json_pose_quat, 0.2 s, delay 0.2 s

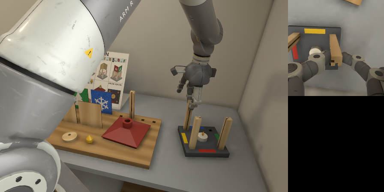R 702 78 164, 7 7 -100, 72 69 9, 12, tips 0 -19 174, 30 100 175, 0 17 176, -30 99 175. Camera 61 -220 537, 67 58 -46, 67 -74 5
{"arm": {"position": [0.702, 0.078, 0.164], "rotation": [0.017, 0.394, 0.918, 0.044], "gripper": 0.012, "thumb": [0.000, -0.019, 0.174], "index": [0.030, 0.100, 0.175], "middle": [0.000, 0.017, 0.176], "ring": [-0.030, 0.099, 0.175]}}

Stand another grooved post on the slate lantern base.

{"arm": {"position": [0.701, 0.078, 0.148], "rotation": [0.017, 0.396, 0.917, 0.043], "gripper": 0.000, "thumb": [0.000, 0.002, 0.164], "index": [0.030, 0.099, 0.175], "middle": [0.000, -0.017, 0.159]}}
